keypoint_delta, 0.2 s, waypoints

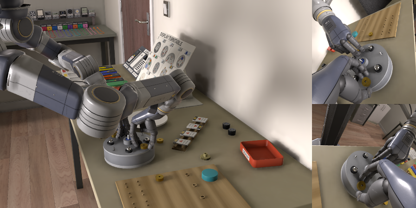R -48 531 1024, 0 100 0, -86 0 50, 28, tips 15 26 124, 24 69 126, 6 68 125, -10 40 64, -21 39 58. L -150 532 1109, 0 100 -1, -86 0 52, 27, tips 15 -26 124, 24 -67 125, 6 -68 125, -10 -40 65, -22 -39 59. Base. Camera 596, -1 36 93, 100 2 0

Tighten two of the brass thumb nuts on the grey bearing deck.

R500501501511499517489499482t500500500i500500500m500500500r500500502l500500501 L501500501489501484511501519t500500500i500500500m500500500r500500501l500500500
